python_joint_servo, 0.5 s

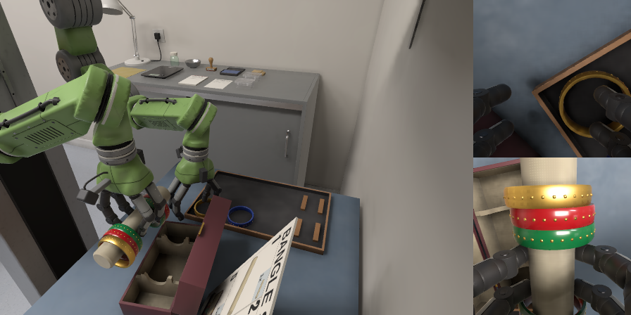R joints -12 -34 96 50 120 148 -49, 440 -120 141, 0 0 -100, -100 -2 0, 32, tips 18 -24 146, 18 24 145, -18 24 145, -18 -24 146. L joints -16 -14 66 51 56 -133 -58, 463 55 38, -8 -11 -99, 57 81 -13, 72, tips 19 44 147, 18 -44 146, -18 -44 147, -18 44 146. Torso joints 731. Base. Camera 770 -428 536, -30 79 -53, 94 35 -1
right.servo_j([-0.212, -0.593, 1.675, 0.880, 2.097, 2.578, -0.849])
right.gripper.move(0.032)
right.move_thumb(0.018, -0.024, 0.146)
right.move_index(0.018, 0.024, 0.145)
right.move_middle(-0.018, 0.024, 0.145)
right.move_ring(-0.018, -0.024, 0.146)
left.servo_j([-0.280, -0.253, 1.152, 0.889, 0.983, -2.319, -1.015])
left.gripper.move(0.072)
left.move_thumb(0.019, 0.044, 0.147)
left.move_index(0.018, -0.044, 0.146)
left.move_middle(-0.018, -0.044, 0.147)
left.move_ring(-0.018, 0.044, 0.146)
torso.move(0.731)
base.move(0.000, 0.000, 0.000)

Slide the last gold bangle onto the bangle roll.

right.servo_j([-0.212, -0.593, 1.677, 0.880, 2.096, 2.579, -0.850])
right.gripper.move(0.017)
right.move_thumb(0.018, 0.005, 0.133)
right.move_index(0.018, -0.018, 0.122)
right.move_middle(-0.018, -0.018, 0.123)
right.move_ring(-0.018, 0.018, 0.124)
left.servo_j([-0.217, -0.203, 1.093, 0.876, 0.956, -2.285, -1.103])
left.move_middle(-0.018, -0.044, 0.146)
left.move_ring(-0.018, 0.043, 0.147)
